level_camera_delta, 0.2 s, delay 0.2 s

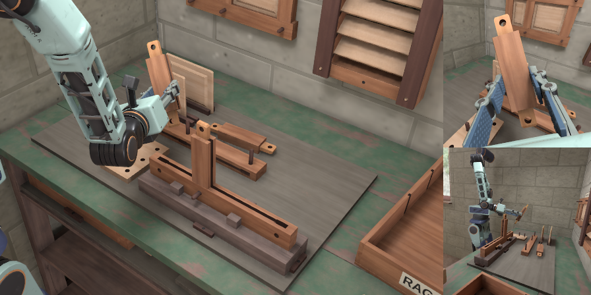R -122 625 978, 20 19 96, 92 -38 -12, 44. Base. Camera 878, 1 62 78, 100 -2 0

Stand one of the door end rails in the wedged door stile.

R489516474529518506490 B500500500
